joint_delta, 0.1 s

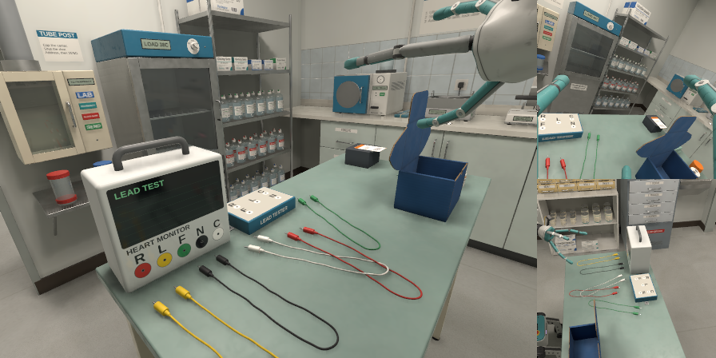R joints 165 12 -110 125 -97 116 42, 482 -153 388, 76 -63 -13, -64 -76 -11, 175, tips 0 -96 200, 83 48 200, -83 48 200. Torso joints 218. Base. Camera 376 346 387, 58 -73 -36, -79 -61 -4

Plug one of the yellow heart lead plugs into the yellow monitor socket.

R501507498505498499500500 B520551480
